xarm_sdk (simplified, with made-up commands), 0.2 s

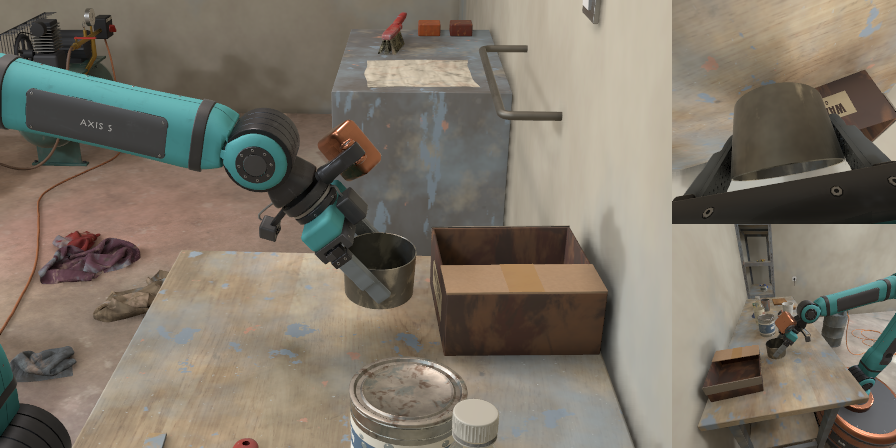R 610 8 976, 66 5 -75, 3 100 9, 91. Camera 642 -1001 1498, -8 91 -41, 100 8 -1
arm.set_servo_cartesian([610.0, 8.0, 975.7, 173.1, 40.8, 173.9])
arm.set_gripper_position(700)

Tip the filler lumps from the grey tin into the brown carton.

arm.set_servo_cartesian([634.4, 31.5, 1022.8, 158.7, 36.2, 161.6])
arm.set_gripper_position(624)
